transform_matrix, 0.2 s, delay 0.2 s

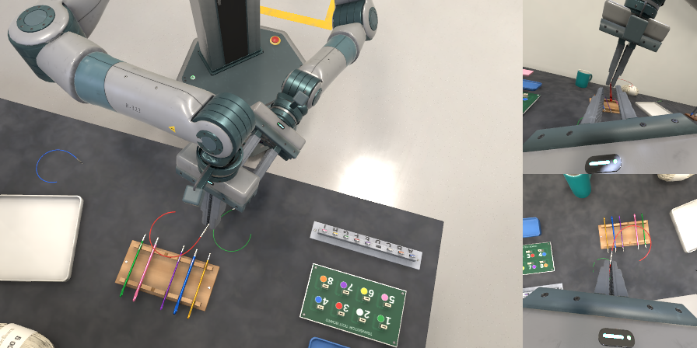R 732 -413 1022, 16 -27 -95, -87 -50 0, 4. L 696 -345 1014, 50 -87 0, -77 -44 46, 29. Camera 947 -423 1775, -31 17 -94, 48 88 0
right matrix: 0.475 -0.866 0.156 0.732 -0.824 -0.500 -0.268 -0.413 0.310 -0.001 -0.951 1.022; gripper: 0.004
left matrix: 0.398 -0.771 0.498 0.696 0.228 -0.442 -0.867 -0.345 0.888 0.459 0.000 1.014; gripper: 0.029

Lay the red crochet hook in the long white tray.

right matrix: 0.476 -0.866 0.156 0.735 -0.823 -0.501 -0.267 -0.418 0.310 -0.001 -0.951 1.022; gripper: 0.000
left matrix: 0.399 -0.770 0.498 0.691 0.228 -0.442 -0.867 -0.338 0.888 0.460 -0.001 1.015; gripper: 0.028
